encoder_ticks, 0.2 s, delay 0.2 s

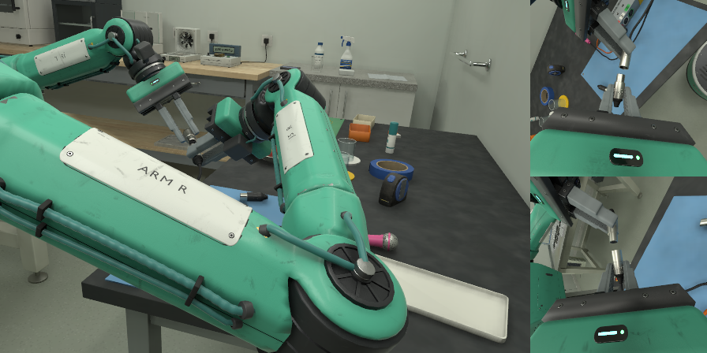R joints 32 63 -25 112 -62 77 -7, 496 -258 141, -3 82 -57, 65 -42 -63, 18. L joints 72 7 -67 93 -103 71 -64, 547 -193 159, 3 -63 -78, -59 62 -52, 18. Torso joints 578. Camera -86 -675 380, 84 41 -36, 46 -88 6
2408,2759,1764,3321,1338,2920,1964,18,2867,2126,1283,3105,879,2861,1318,18,578

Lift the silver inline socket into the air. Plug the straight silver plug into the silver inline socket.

2421,2743,1753,3292,1374,2946,1993,0,2877,2130,1265,3133,829,2844,1307,0,578
